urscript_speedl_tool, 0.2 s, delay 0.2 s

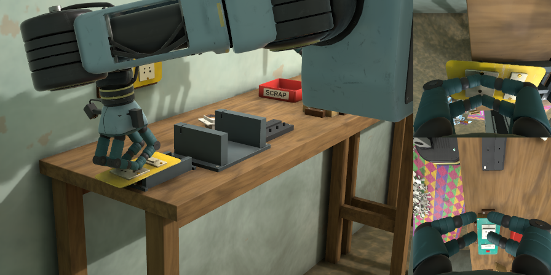R 265 290 1482, 0 100 0, -79 0 62, 14, tips 19 -15 109, 19 15 109, -19 15 109, -19 -15 110. L -136 409 1060, 13 99 -1, 63 -7 77, 0, tips 19 4 107, 19 -6 108, -19 -5 108, -19 5 108. Base. Camera 434, 0 31 95, 100 0 0

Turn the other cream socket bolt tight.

speedl(in_tool([0.000, 0.000, 0.000, 0.00, 0.00, 0.00]), a=5) # right
rq_move(224) # right
set_thumb([0.000, 0.000, 0.000]) # right
set_index([0.000, 0.000, 0.000]) # right
set_middle([0.000, 0.000, 0.000]) # right
set_ring([0.000, 0.000, 0.000]) # right
speedl(in_tool([0.001, -0.004, 0.001, -0.01, 0.00, 0.15]), a=5) # left
rq_move(255) # left
set_thumb([0.000, 0.000, 0.000]) # left
set_index([0.000, 0.000, 0.000]) # left
set_middle([0.000, 0.000, 0.000]) # left
set_ring([0.000, 0.000, 0.000]) # left
set_base([0.000, 0.000, 0.00])
